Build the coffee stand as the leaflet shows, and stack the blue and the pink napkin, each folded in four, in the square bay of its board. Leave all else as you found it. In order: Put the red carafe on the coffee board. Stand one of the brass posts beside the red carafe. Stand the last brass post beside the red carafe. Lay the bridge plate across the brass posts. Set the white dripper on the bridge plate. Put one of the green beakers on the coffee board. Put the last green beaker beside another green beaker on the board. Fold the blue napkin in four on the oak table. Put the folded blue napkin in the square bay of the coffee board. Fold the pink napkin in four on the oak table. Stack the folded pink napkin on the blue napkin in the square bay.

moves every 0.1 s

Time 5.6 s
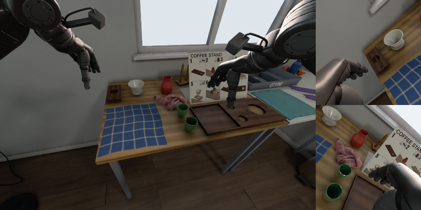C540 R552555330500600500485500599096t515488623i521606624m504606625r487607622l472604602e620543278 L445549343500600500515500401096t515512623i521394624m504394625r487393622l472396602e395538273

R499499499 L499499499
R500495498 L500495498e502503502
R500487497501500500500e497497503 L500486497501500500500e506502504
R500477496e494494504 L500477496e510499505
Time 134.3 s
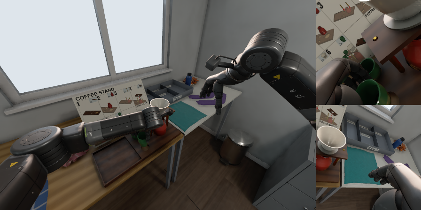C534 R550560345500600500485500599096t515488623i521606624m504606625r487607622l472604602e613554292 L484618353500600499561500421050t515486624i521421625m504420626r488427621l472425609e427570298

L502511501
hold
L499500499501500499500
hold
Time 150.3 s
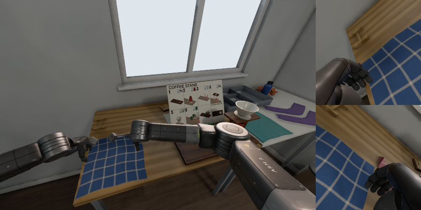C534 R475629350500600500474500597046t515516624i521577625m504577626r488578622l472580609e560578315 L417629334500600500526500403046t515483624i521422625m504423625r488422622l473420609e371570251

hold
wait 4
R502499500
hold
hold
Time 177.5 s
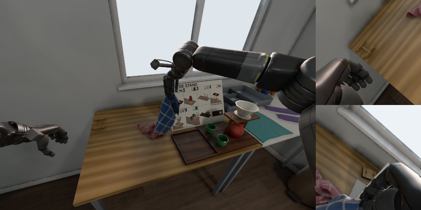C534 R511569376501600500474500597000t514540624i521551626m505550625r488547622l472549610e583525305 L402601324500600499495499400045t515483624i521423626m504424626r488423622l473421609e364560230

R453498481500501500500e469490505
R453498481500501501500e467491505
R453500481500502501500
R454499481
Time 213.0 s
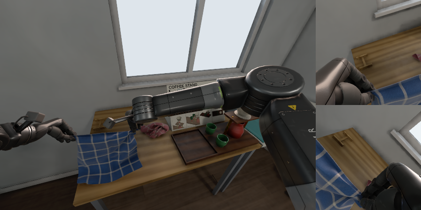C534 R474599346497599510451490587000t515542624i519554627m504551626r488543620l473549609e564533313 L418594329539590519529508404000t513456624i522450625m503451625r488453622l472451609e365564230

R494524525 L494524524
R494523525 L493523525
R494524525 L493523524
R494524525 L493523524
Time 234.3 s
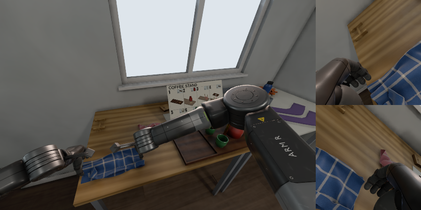C534 R480628337500600499471501596038t515521624i521573625m504574625r488574622l473576610e560546316 L421628321500600500528500404059t515491625i521416626m504417625r487416622l472414610e370580242

R501514483t500502500i500499500m500500501 L518515500i500504500m500505500r500505500l500503500
R501518482t500499500m500499500 L519517501t500496500i500504500m500503500r500503500l500503500
R502520487m500499500 L514519501t500494500l500503500
R501519494 L507519500t500499500l500500499
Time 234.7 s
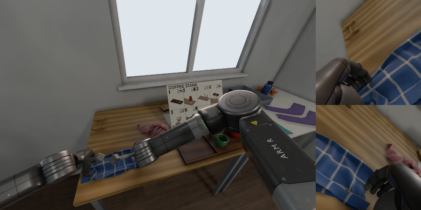C534 R480635332500600499471501596036t515522624i521573625m504573625r488573622l473575610e558550317 L427635321500600500529500404049t515485625i521421626m504421625r487420622l472418610e373586246

R501516497 L502515499t500496500i500503500m500502500l500501500
R500511498 L501511499t500501500i501500500m499500500
R501505499e496501500 Li500499500m500499500l500501500
Re497498500 Lm500499500
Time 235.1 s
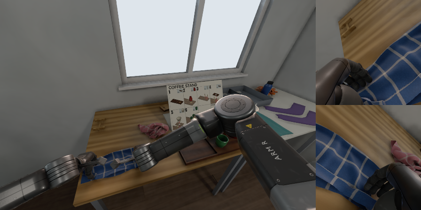C534 R480639331500600499471501596036t515521624i521573625m504573625r488573622l473575610e557554317 L427639321500600500529500404050t515485625i521421626m504421625r487420622l472418609e374588246

Le499497502
L501499499
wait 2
L501499499
Rt500504500i500495500m500495500r500495500l500496500 Lt500495500i500505500m500505500r500505500l500505500
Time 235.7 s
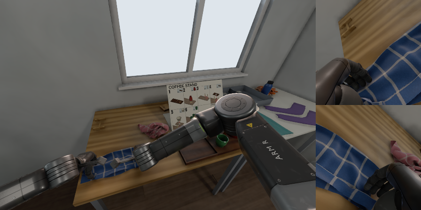C534 R480639331500600499471501596036t515521624i521573625m504573625r488573622l473575610e557553317 L427639321500600500529500404050t515486625i521421626m504420625r487420622l472418609e374587246

hold
Rt500504500i500495500m500495500r500495500 Lt500495500i500506500m500505500r500505500l500505500
Rt500503500i500495500m500495500r500495500l500496500 Lt500496500i500506500m500505500r500505500l500505500
Rt500503500i500495500m500495500r500495500l500495500 Lt500496500i500506500m500505500r500505500l500505500
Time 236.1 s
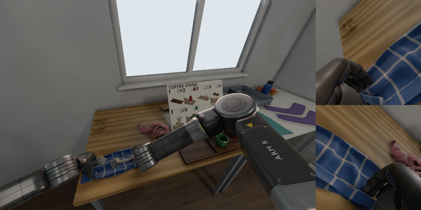C534 R480639331500600499471501596026t515526624i521567625m504567625r488567622l473571610e557553317 L427639321500600500529500404038t515480625i521427626m504427625r487426622l472425609e374587246

Rt500503500i500495500m500495500r500495500l500495500 Lt500495500i500506500m500505500r500505500l500505500
Rt500504500i500495500m500495500r500495500l500495500 Lt500495500i500506500m500505500r500505500l500505500
Rt500504500i500495500m500495500r500495500l500494500 Lt500495500i500506500m500505500r500505500l500505500
Rt500504500i500495500m500495500r500495500l500494500 Lt500495500i500507500m500505500r500506500l500505500
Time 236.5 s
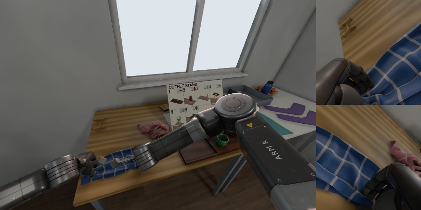C534 R480639331500600499471501596015t515530624i521560626m504560625r488560622l473564610e557553317 L427639321500600500529500404026t516475625i521435626m504433625r487433622l472431609e374587246

Rt500504500i500495500m500495500r500495500l500494500 Lt499495500i500507500m500505500r500506500l500505500
Rt500504500i500494500m500495500r500495500l500494500 Lt499495500i500507500m500505500r500506500l500505500
Rt500504500i500494500m500495500r500495500l500494500 Lt500495500i500507500m500505500r500506500l500505500
Rt500504500i500494500m500495500r500495500l500494500 Lt500494500i500507500m500505500r500506500l500505500
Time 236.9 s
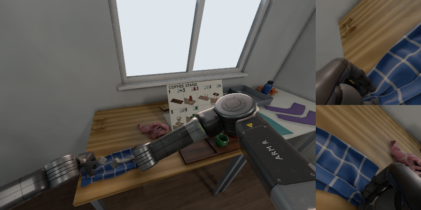C534 R480639331500600499471501596004t515535624i521554626m504554625r488554622l472556610e557553317 L427639321500600500529500404012t515469625i521443626m504439626r487440622l472438609e374587246

Rt500504500i500494499m500495500r500495500l500494499 Lt500494500i500508499m500506500r500506500l500505500
Rt500505500i500494499m500495500r500495500l500495499 Lt500494500i500508498m500506500r500506500l501505500
Rt500505500m500496500r500496500 Lt500493499m500506499r500506500l501505500
Rt500507500 Lt500493500m500506500r500506500l500505500
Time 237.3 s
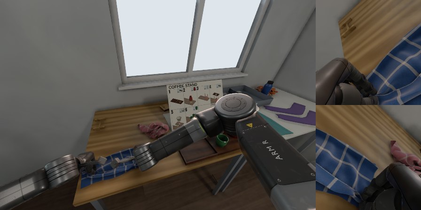C534 R480639331500600499471501596000t515536625i521550626m504549626r488548622l472549609e557553317 L427639321500600500528500404001t515464625i521450626m504446626r487448622l473444609e374587246

Rt500509497i500495498m500497498 Lt500496499m500506500r500506499l500505500
Rt501520492i499488495m500494496 Li500502499m500506500l500505500
Rt503530486i498483492m501491495 Lt501489496i499506498m500502498l500504500
Rt503531486i497482492 Lt502477492i499511496m501504497
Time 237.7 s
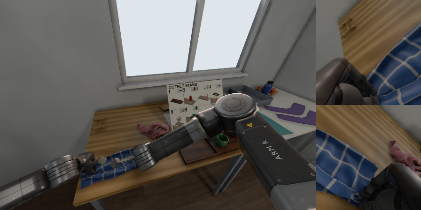C534 R480639331500600499471501596000t515538625i522551626m503547625r488547622l472549609e557553317 L427639321500600500529500404000t515465626i521450625m504451626r487453621l472449609e374587246

Rm501492496 Lt503467486i498515493m501506495
Lt504466485i498518492m501507496
hold
Ri497481491 Li496518492
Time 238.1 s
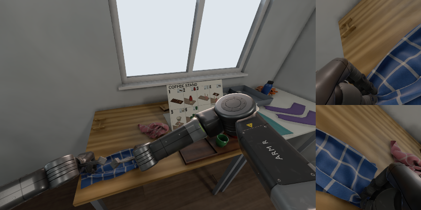C534 R480639331500600499471501596000t515540625i522551626m503546625r488547622l472549609e557553317 L427639321500600500529500404000t514461625i521449626m505449625r487453621l472451609e374587246

hold
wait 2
R500494502 L500494501
R498489505 L498488503
R496482509 L496481505
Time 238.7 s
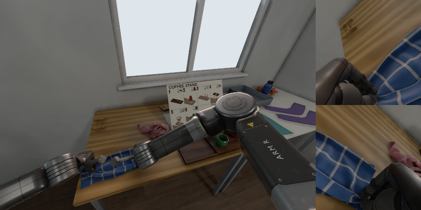C534 R480637332500600499471501596000t515540625i523551626m503546625r488547622l472549609e557552317 L427637322500600500528500404000t514461625i522449626m505449625r487453621l472451609e373586246

R496479510 L495478506
R495475511 L495476506
R495476511e499485498 L496477506
R496480509e498487498 L497480505
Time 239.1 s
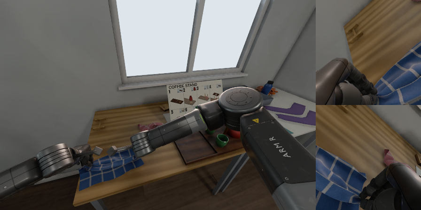C534 R478630336500600499471501596000t515540625i523551626m503546625r488547622l472549609e557547316 L425629324500600500529500404000t514461625i522449626m505449625r487453621l472451609e373583247

R497485507e497489498 L497485504
R499491504e499494499 L499490502
Re499500500
hold
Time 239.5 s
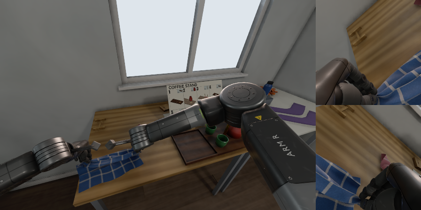C534 R476625339500600499471501596000t515540625i523551626m503546625r488547622l472549609e557544316 L424625326500600500529500404000t514461625i522449626m505449625r487453621l472451609e373581248

R501498499
L501499499
hold
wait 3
R500492504502499500500 L499491504501500499500
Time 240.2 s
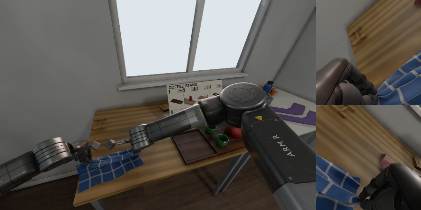C534 R476625339500600499471501596000t515540625i523551626m503546625r488547622l472549609e557544316 L424625326500600500528500404000t514461625i522449626m505449625r487453621l472451609e373581248

R498482510503498500500 L497482509502500498500
R495471517505496501500 L494471514504500497500
R494466520505495502500e503482496 L493465517504500496500
R494462522506495502500 L492461519505500495500
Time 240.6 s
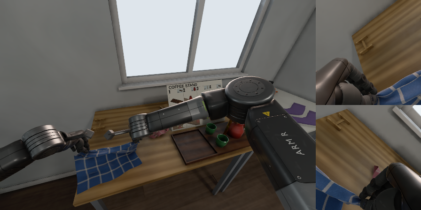C534 R474613346498600506466494594000t515540625i523551626m503546625r488547622l472549609e558540315 L421613332505600505529503404000t514461625i522449626m505449625r487453621l472451609e372578248

R494462522506496501500 L493461520504501495500
R494463522505496501500 L493462520504501496500
R494463523505496501500 L493462520504500497500e502487510
R494465523504497502500 L493465520503500497500
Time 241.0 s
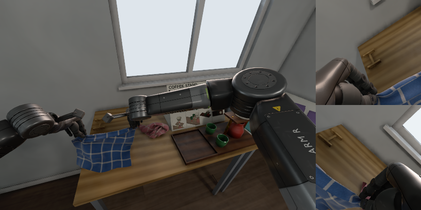C534 R471599356497599513461487591000t515540624i523551626m503546625r488547622l472549609e559534313 L418598341511599510528507404000t514461625i522449626m505449625r487453621l472451609e372574252

R493467523504498501500 L493466522503500497500
R493470523503498501500 L493471522502500498500
R494471524503498501500e490493498 L493472523502500498500
R494473525e490495498 L493474524
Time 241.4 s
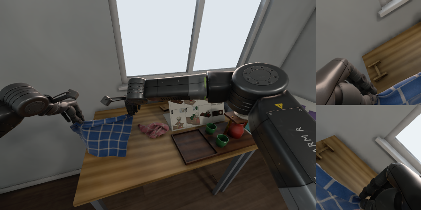C534 R468587366495599516459483590000t515540624i523551626m503546625r488547622l472549609e556531312 L415587350514598512528508404000t514461625i522449626m505449625r487453621l472451609e375571257

R494475524e485497499 L495474524
R494475524 L495474524
R494475524 L494475523
R494475524 L494475524
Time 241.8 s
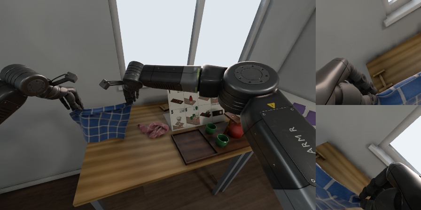C534 R465577376495599516459483589000t515540624i523550626m503546625r488547622l472549609e550530312 L412577360514598512528508404000t514461625i522449626m505449625r487453621l472451609e379566266

R494476523 L494476523
R495479520 L495479519
R497484515 L497484514
R499491507 L499490507
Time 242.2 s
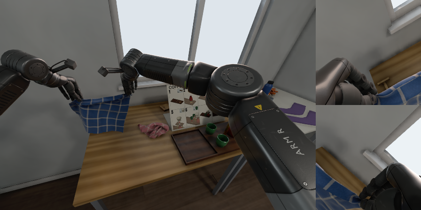C534 R463570384495599516459483590000t515540624i523550626m503546625r488547622l472549609e543531311 L410570368515598512528508404000t514461625i522449626m505449625r487453621l472451609e384562272

hold
hold
hold
hold
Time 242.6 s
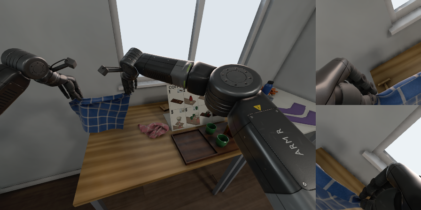C534 R462570384495599516459483589000t515540624i523550626m503546625r488547622l472549609e542532311 L410570368514598513528508404000t514461625i522449626m505449625r487453621l472451609e385561273

hold
hold
hold
hold
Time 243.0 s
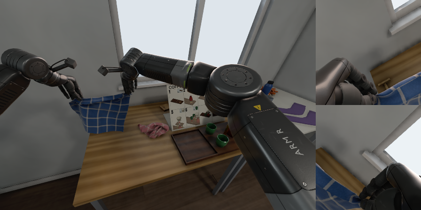C534 R462570384495599516459483589000t515540624i523550626m503546625r488547622l472549609e542532311 L410570368514598513528508404000t514461625i522449626m505449625r487453621l472451609e385561273

hold
hold
hold
hold
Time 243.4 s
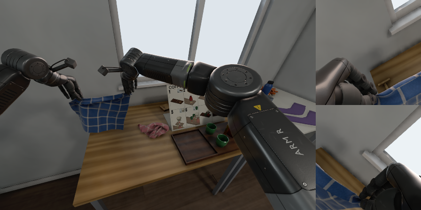C534 R462570384495599516459483589000t515540624i523550626m503546625r488547622l472549609e542532311 L410570368514598513528508404000t514461625i522449626m505449625r487453621l472451609e385561273

hold
hold
hold
hold
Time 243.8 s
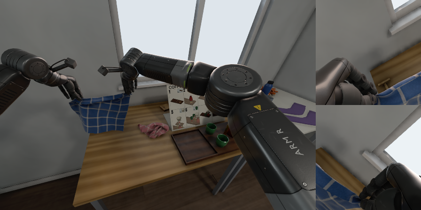C534 R462570384495599516459483589000t515540624i523550626m503546625r488547622l472549609e542532311 L410570368514598513528508404000t514461625i522449626m505449625r487453621l472451609e385561273

hold
hold
hold
hold
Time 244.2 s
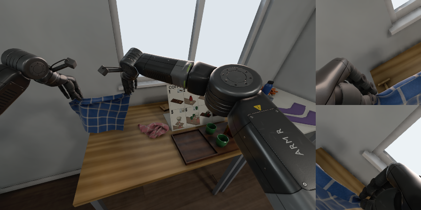C534 R462570384495599516459483589000t515540624i523550626m503546625r488547622l472549609e542532311 L410570368514598513528508404000t514461625i522449626m505449625r487453621l472451609e385561273

hold
hold
hold
hold
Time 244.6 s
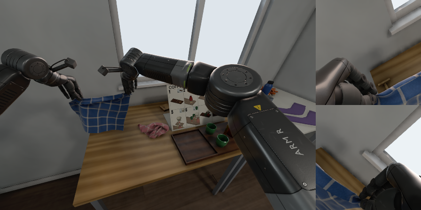C534 R462570384495599516459483589000t515540624i523550626m503546625r488547622l472549609e542532311 L410570368514598513528508404000t514461625i522449626m505449625r487453621l472451609e385561273

hold
hold
R501498499 L502502500
L503507500
R502497499 L504512500
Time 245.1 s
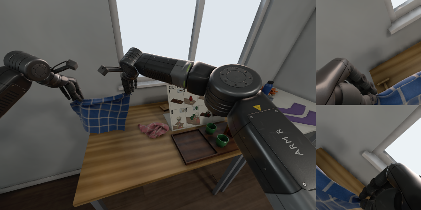C534 R462570384495599516459483589000t515540624i523550626m503546625r488547622l472549609e542532311 L410571368514598513528508404000t514461625i522449626m505449625r487453621l472451609e385562273

R503497500 L504515500
R503496500 L504517500
R503497499 L504517500
R503497499 L504517500e498506497
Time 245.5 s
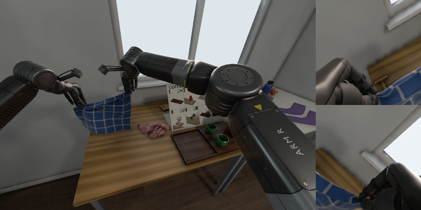C534 R463569384495599516459483589000t515540624i523550626m503546625r488547622l472549609e542531311 L411578368514598513528508404000t514461625i522449626m505449625r487453621l472451609e384566272

R503497499 L505516500
R502497499 L504513499
L504510499
L502505499
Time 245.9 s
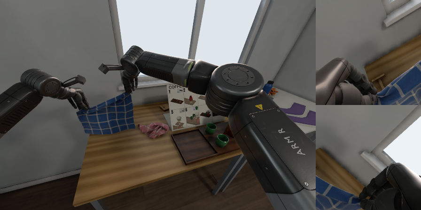C534 R463568384495599516459483589000t515540624i523550626m503546625r488547622l472549609e543531311 L412585369514598513528508404000t514461625i522449626m505449625r487453621l472451609e384568271

hold
hold
hold
hold
R502499498
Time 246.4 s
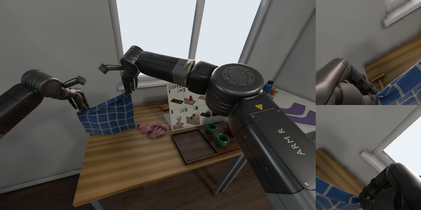C534 R463568384495599516459483589000t515540624i523550626m503546625r488547622l472549609e543531311 L412585369514598513528508404000t514461625i522449626m505449625r487453621l472451609e384568271

L502497500
hold
R502498499
hold
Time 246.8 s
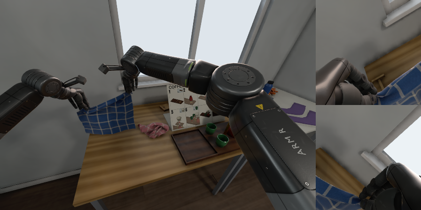C534 R463568384495599516459483589000t515540624i523550626m503546625r488547622l472549609e543531311 L413584369514598513528508404000t514461625i522449626m505449625r487453621l472451609e384568271

hold
hold
hold
R502505497 L501504498
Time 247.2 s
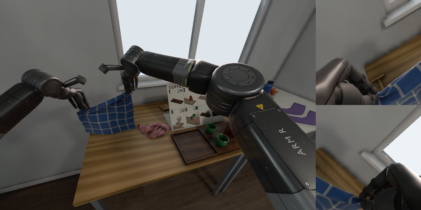C534 R463568384495599516459483589000t515540624i523550626m503546625r488547622l472549609e543531311 L413584369514598513528508404000t514461625i522449626m505449625r487453621l472451609e384568271

R503512496e503501501 L502510496
R504520493 L503518494
R506524490 L504522491501500500500
R508528482 L506524486
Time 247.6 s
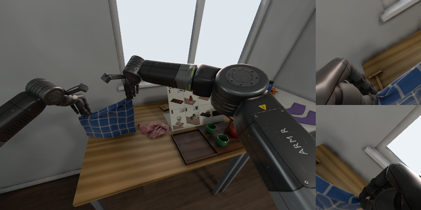C534 R465577381495598516459483589000t515540624i523550626m503546625r488547622l472549609e546532312 L413592366514598513528509404000t514461625i522449626m505449625r487453621l472451609e382571269

R510528475 L508524481502500501500
R510527470 L509523477
R510527468 L509523474502500501500
R510528468e515502501 L509523474
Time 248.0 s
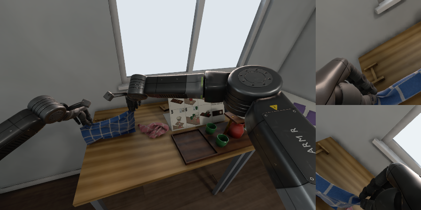C534 R468589369494598517459482589000t515540624i523550626m503546625r488547622l472549609e555533313 L417602357513598516528512405000t514461625i522449626m505449625r487453621l472451609e378577261

R511529468e513500500 L509524473501500500500
R511528469 L509523474502500500500
R511529468 L509523473502500501500
R511529469 L509523474502500501500
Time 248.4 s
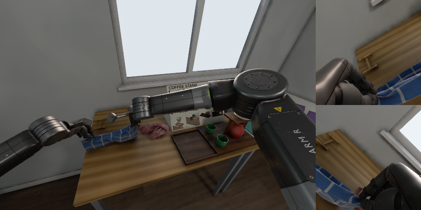C533 R472602357494598517459482589000t515540624i523550626m503546625r488547622l472549609e560534313 L420613348512598518528514405000t514461625i522449626m505449625r487453621l472451609e375581253

R510528469 L509523474
R510527469 L509523474501500500500
R510526470e505508502 L509522474501500500500
R510525471 L509520475e495503485
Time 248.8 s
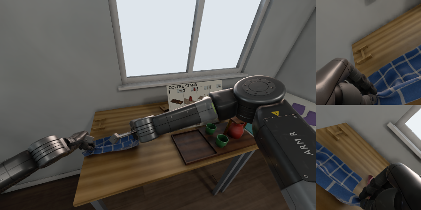C534 R476611347494598517459483589000t515540624i523550626m503546625r488547622l472549609e563539314 L423621339512597520529516406000t514461625i522449626m505449625r487453621l472451609e372584245

R510524471 L509520476501500501500e495502486
R509522472 L508516478
R509523472 L508516478
R509522472 L507514478
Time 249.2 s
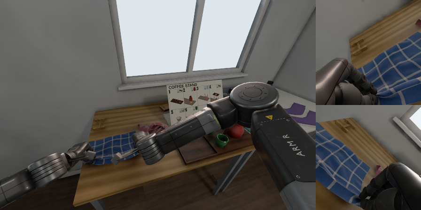C534 R479622334495598517459483589000t515540624i523550626m503546625r488547622l472549609e564544316 L426629329511597521529517406000t514461625i522449626m505449625r487453621l472451609e371585240

R509522472499500499500 L506514479
R508519477 L506511483
R506514482e498509502 L505508487
R504508490e498503501 L503504493
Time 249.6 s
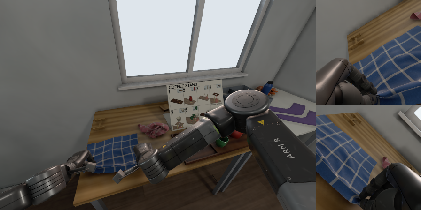C534 R482629326495599516459484590000t515540624i523550626m503546625r488547622l472549609e563549317 L428633322511597521528517406000t514461625i522449626m505449625r487453621l472451609e370586236

hold
hold
L501499499
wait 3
R500498500
hold
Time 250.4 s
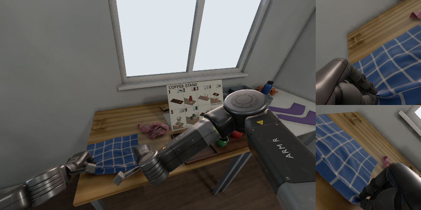C534 R482629326495599516459484590000t515540624i523550626m503546625r488547622l472549609e562550317 L428634322511597521528517406000t514461625i522449626m505449625r487453621l472451609e370586236

hold
hold
R502501497t503525488i497485493m502496497r500502500l500502501 L502500497t504473488i498515494m500505497r500497501l500498500
R503502494t502507496i499503500m501509501r499509501l498510502 L503501493t502491495i499500499m499494499r500492501l498491501
R504504490t501486500i500517500m501520501r499522501l499520501 L504502489t500513500i498483501m499484501r499477501l499479501
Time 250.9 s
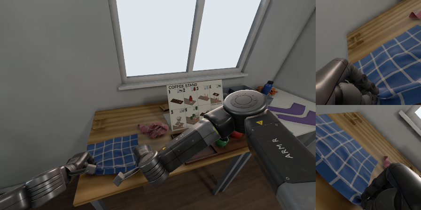C534 R482630325495599516459484590000t514541624i519551626m503547625r488548622l472550609e562550317 L428634322511597521528517406000t515459625i526451625m505448626r487452622l472450609e370586235

R504505488t501477501i503521500m500528502r500522500l500522500 L504502487t501523500i497477501m500480500r499476500l500478500
R504506487t500476502m500520500l501514499 L505502486t502524501i498477498m500484500r501482500
R504506487t500488500i500510499r501509499l501508499 L504502485t500512500i499487498m500491499r501492499l501492499
R505506486t500496500l501505499 L505502485t500503500i499495499l501495499
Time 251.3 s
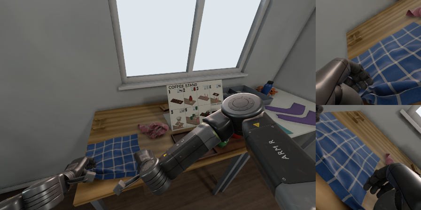C534 R483632320495599516459484590038t515520624i521573626m504574626r487572622l471573610e562553317 L430635316511597521528517406040t515481624i521426625m504427625r488426622l472426610e370586233

R504504487 L504500487m500499500
R501491498498502500500e498492499 L502488493498500501500
R497478510496503500500e502479498 L497475501495500503500
R492471522495504499500 L491468511493500504500
